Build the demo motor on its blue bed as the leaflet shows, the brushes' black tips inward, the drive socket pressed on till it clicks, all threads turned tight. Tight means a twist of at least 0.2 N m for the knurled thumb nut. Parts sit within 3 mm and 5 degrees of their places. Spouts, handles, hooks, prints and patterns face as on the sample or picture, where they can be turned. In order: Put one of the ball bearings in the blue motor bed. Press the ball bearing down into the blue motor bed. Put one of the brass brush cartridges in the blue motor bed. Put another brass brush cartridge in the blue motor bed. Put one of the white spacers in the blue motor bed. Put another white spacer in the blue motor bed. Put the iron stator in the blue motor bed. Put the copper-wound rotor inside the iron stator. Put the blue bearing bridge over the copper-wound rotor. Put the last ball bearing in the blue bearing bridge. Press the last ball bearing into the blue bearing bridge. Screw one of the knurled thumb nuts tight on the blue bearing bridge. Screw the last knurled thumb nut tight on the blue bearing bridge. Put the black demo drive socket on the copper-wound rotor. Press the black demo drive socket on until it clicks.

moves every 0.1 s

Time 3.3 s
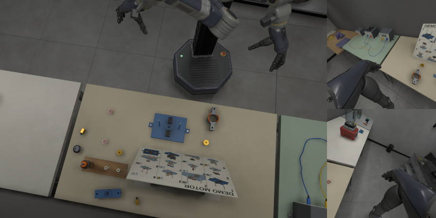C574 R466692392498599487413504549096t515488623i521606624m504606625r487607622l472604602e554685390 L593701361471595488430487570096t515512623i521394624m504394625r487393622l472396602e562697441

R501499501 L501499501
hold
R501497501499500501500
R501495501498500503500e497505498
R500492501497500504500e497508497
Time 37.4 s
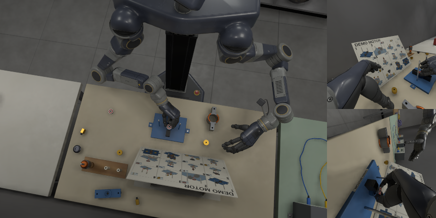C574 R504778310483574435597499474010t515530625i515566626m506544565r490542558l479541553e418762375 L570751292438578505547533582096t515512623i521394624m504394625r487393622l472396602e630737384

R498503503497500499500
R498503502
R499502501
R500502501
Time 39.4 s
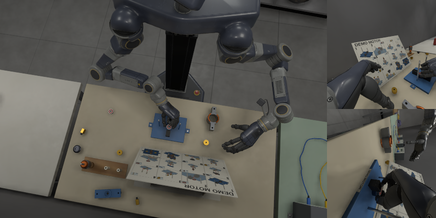C574 R503780310484573434597498474016t514526624i515570625m507543566r490541559l478540554e416761377 L570751292438578505547533582096t515512623i521394624m504394625r487393622l472396602e630737384

hold
Rt501498500i499500500m500500502r500500502l500500502
Ri500499500m500500505r500498503
Rt501498500m500500506r500498503
R500496501m499500505r500499503l500500502
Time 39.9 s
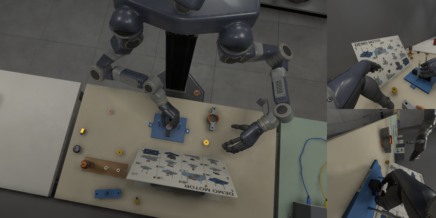C574 R503780310484573433597498474019t515524624i515571625m507543571r490540562l478540555e416761377 L570751292438578505547533582096t515512623i521394624m504394625r487393622l472396602e630737384

R500493501
R500493502m500500502r500500502
R499493502r500500502l501500502
R499495501
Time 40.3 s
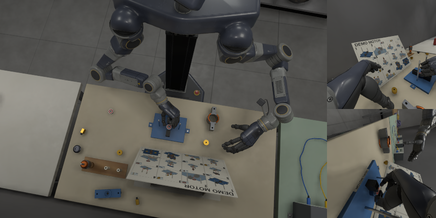C574 R503778310484573434597498475019t515523624i515571626m506543573r490540564l478540557e417762376 L570751292438578505547533582096t515512623i521394624m504394625r487393622l472396602e630737384

Rr500501502
Rl500500501
Rl500499501
Rt500504500i500495500
R499498500
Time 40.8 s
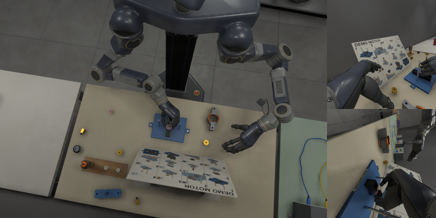C574 R503777310484573433597498474018t515524624i515570626m507543574r490540566l478539559e417762376 L570751292438578505547533582096t515512623i521394624m504394625r487393622l472396602e630737384

R499497499t500504500i500494500
R499498499t500504500i500494500
Ri500494500
Rt500503500i501494500
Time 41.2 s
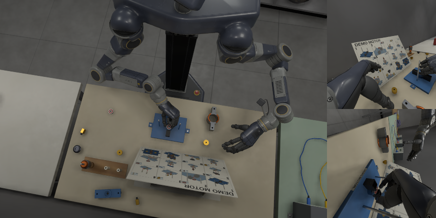C574 R503776309484573434597498474010t515528624i515564626m507543574r490540566l478539559e417762375 L570751292438578505547533582096t515512623i521394624m504394625r487393622l472396602e630737384

Rt500504500i501494500
Ri501494500
Rt500504500i501494500
Rt500504500i501494499
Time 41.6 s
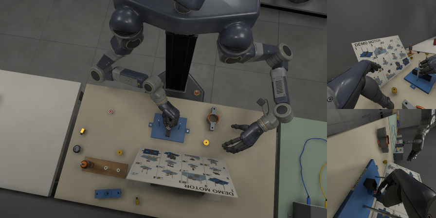C574 R503776309484573433597498474002t515533624i516555626m507543574r490540566l478539559e417762375 L570751292438578505547533582096t515512623i521394624m504394625r487393622l472396602e630737384

Rt499504500i500495499
R500502501t500504500
R500504501t500504500i500499500
R499505501t500504500
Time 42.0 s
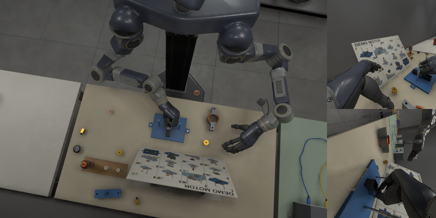C574 R503777309484573433597498474000t515537624i517551625m507543574r490540566l478539559e417762375 L570751292438578505547533582096t515512623i521394624m504394625r487393622l472396602e630737384

R499506501t500505500
R499506501
R499506501t501505498i501495498r500500499
R499506501t501509496i502491497m500500497r500500497l501501498
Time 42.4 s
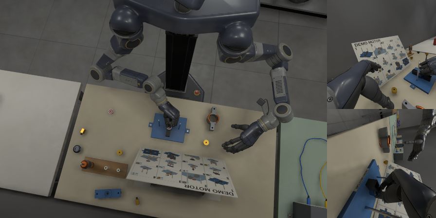C574 R503778309484572433597497475000t515539625i517551625m507543574r490540566l478539559e417761376 L570751292438578505547533582096t515512623i521394624m504394625r487393622l472396602e630737384

Rt501512495i502488496
Rm500500497r500500497l501501497
Rm500500497r500500497
R499505501t502512496i502489495m500500497r500500497l500500498
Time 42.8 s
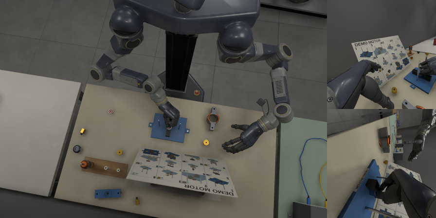C574 R503778309484572432597497475000t514540624i517550625m507543570r490540562l479540556e416761376 L570751292438578505547533582096t515512623i521394624m504394625r487393622l472396602e630737384

R499499501i502489496m500500497r500500497l500500498
R498490501t502513496m500500497r500500497l500500498
R499473501m500500497l500501498
R500459501m500500497r500501497l500501498
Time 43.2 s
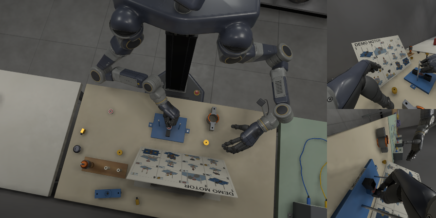C574 R503775309484573434597498474000t514540624i517550625m507543567r490540559l479540554e418762373 L570751292438578505547533582096t515512623i521394624m504394625r487393622l472396602e630737384

R500453501t501504499i500498499m500501498r500501498l500501498
R497452501501500500500i500499499m500501501r500501501l500500501
R487456500503500499500t500503499i501500500m500500504r500500503l501499503
R479462499505501498500t500503499i500501500m500499506r500499505l501498504
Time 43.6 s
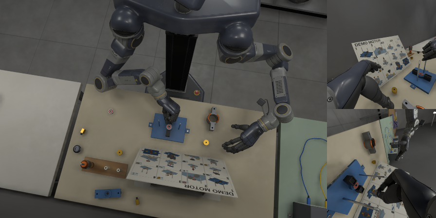C574 R501753309485575435597498475000t514539625i517550625m507544566r490541559l478541554e423760360 L570751292437578505547533582096t515512623i521394624m504394625r487393622l472396602e630737384

R479474499504501498500m500500505r500499505l501499504
R484485500503500498500m500500504
R491493501i500501500r500500502l500500502
Rt501504499m500500502
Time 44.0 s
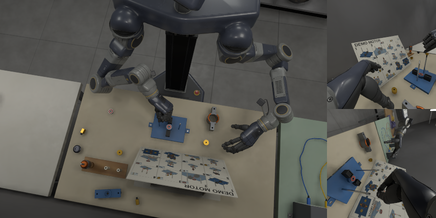C574 R495746309487578439597497474000t514538625i517550625m507543572r490540564l479540558e420756357 L570751292438578505547533582096t515512623i521394624m504394625r487393622l472396602e630737384

Rr500500501
hold
hold
hold
Rt500502499i500504501m500500501
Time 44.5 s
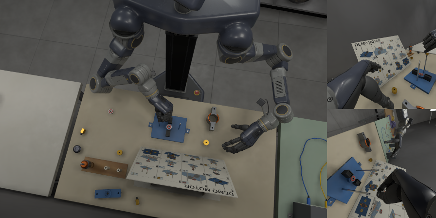C574 R495746309486578439597497474000t514538625i517550625m507544573r490540565l479539558e420756356 L570751292438578505547533582096t515512623i521394624m504394625r487393622l472396602e630737384

Rt500490502i499518504m499500512
Rt500472502i499537503m498509532
Rt501461501i505549499m499537547r500500501l500500501
Rt501461497i507541496m500558538
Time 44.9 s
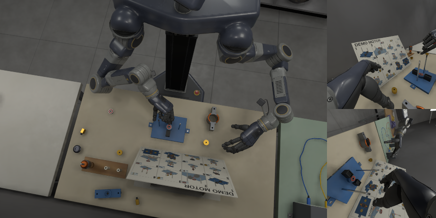C574 R495746309486578439597497474056t515507627i519590628m504565617r490540565l479539559e420756356 L570751292438578505547533582096t515512623i521394624m504394625r487393622l472396602e630737384

R499499501t500474495m502552517
Rt500486496i503510497
Rm501510499
Rt500498500
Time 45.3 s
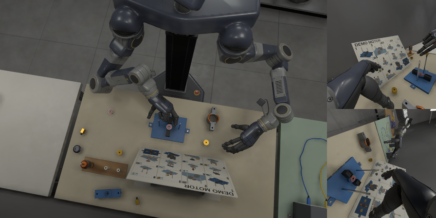C574 R495745309486578439597497474096t515487623i524606624m507606625r490540566l479539559e420756356 L570751292438578505547533582096t515512623i521394624m504394625r487393622l472396602e630737384

Ri500499500
hold
Rt500503501i500498501m500499500
R495500501500500499500t500515502i500488501m500491500
R487501500501499498500t500517501i500484501m500488500
R474502500502498496500m500488500
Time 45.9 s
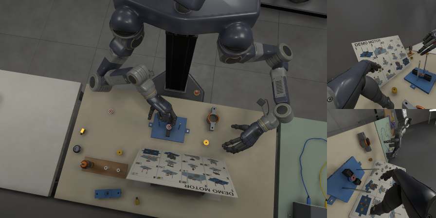C574 R493746309487578439597496474088t515496625i524597626m506601625r490540566l479539559e419757360 L570751292437578505547533582096t515512623i521394624m504394625r487393622l472396602e630737384

R460503499503496493500t500510500i500489500m500488500
R451503498503495490500t500514500i500488500m500488500
R447504498503494488500t500514500i500488500m500488500
R446504498503494487500t500511500i500488500m500488500
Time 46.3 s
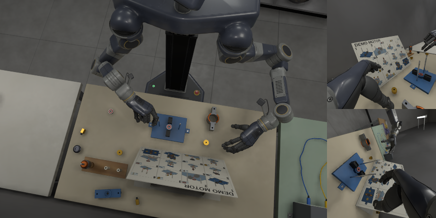C574 R473747308503582443597483481051t515515624i524579625m506583625r490540566l479539559e417763384 L570751292438578505547533582096t515512623i521394624m504394625r487393622l472396602e630737384

R447504498502494487500t500509500i500493500m500488500
R447503498502495489500t500502500i500495500m500493500
R447503498503496490500t500502500i500496500m500495500
R448504498504498493500i500498500m500499500
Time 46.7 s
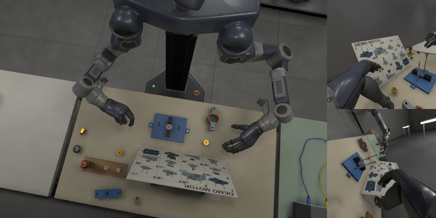C574 R451749307522581446593466488035t515522624i524571625m506572625r490540566l479539559e418764392 L570751292438578505547533582096t515512623i521394624m504394625r487393622l472396602e630737384

R448504498505500495500t500506499i500497499m500497499r500500499l500500499e480485500
R449503497506501498500t500501500i500499500m500499500r499500500l500499500e477481498
R450503497507503501500t500505499i500497499m500497499r500500499l500500499e477479496
R451504497509504505500t500499500i500501500m500501500r500500501l500500501e477477495
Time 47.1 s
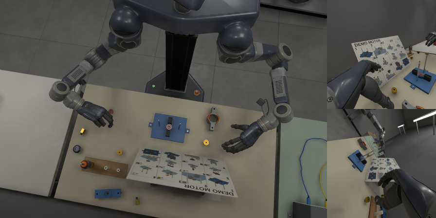C574 R428751306525585453592463483029t515525624i524568625m506570625r490540565l478539559e409756392 L569751292438578505547533582096t515512623i521394624m504394625r487393622l472396602e630737384

R451505498510505508500m500500501e476475494
R452508497511506511500i500502501m500500501e478474494
R454512497512507513500e480475494
R458519497512506513500e485478493
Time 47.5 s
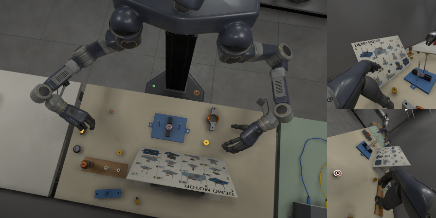C574 R409754305511593465593478472030t515524624i524570625m506570626r490540566l478539560e399745389 L569751292438578505547533582096t515512623i521394624m504394625r487393622l472396602e630737384

R463527497513506512500e489483492
R473535498511505510500
R485540499508503506500
R495535500504501502500
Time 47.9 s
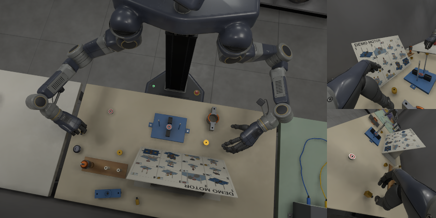C574 R393770304494598483593499463030t515524624i524570626m506569626r490540566l478539560e397742386 L569751292438578505547533582096t515512623i521394624m504394625r487393622l472396602e630737384

R499525501
R500514501
hold
hold
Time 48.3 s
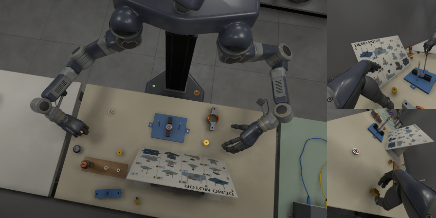C574 R393777304494598484593499463030t515524624i524570626m506569626r490540566l478539560e399745386 L569751292438578505547533582096t515512623i521394624m504394625r487393622l472396602e630737384

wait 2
R501499501
R501499500
R501499500
hold
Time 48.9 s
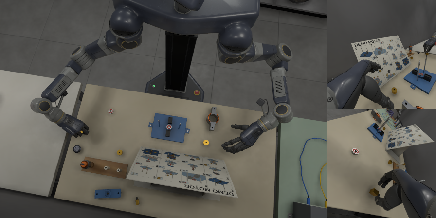C574 R393777304494598484593500463030t515524624i524570626m506569626r490540566l478539560e399745386 L569751292438578505547533582096t515512623i521394624m504394625r487393622l472396602e630737384

hold
R501503501
R501507501500501500500
R500510501
R500510501
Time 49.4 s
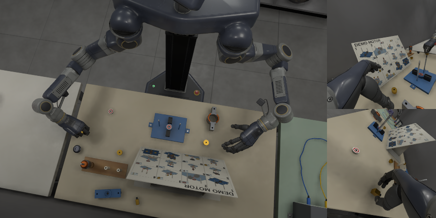C574 R393780304494598484592500462030t515524624i524570626m506569626r490540566l478539560e400746386 L569751292438578505547533582096t515512623i521394624m504394625r487393622l472396602e630737384

R501508500
R501506501
R500503501e498498501
R500501501
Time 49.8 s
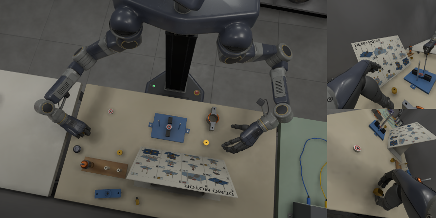C574 R394783304494598484592500462030t515524624i524570626m506569626r490540566l478539560e400747387 L569751292438578505547533582096t515512623i521394624m504394625r487393622l472396602e630737384

hold
R500499501500500500500
R500499501t500503501i500495500m500495500
Rt500504501i500494500m500494500
R500500500500500501500t500505500i500494500m500494500
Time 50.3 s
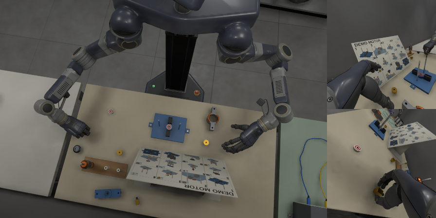C574 R393783304494599484592500462027t515525625i524567626m506567626r490540566l478539560e400746387 L569751292438578505547533582096t515512623i521394624m504394625r487393622l472396602e630737384

Rt500506500i500494500m500494500
Rt500506500i500494500m500494500
Rt500505500i500494500m500494500
Rt500506500i500494500m500494500
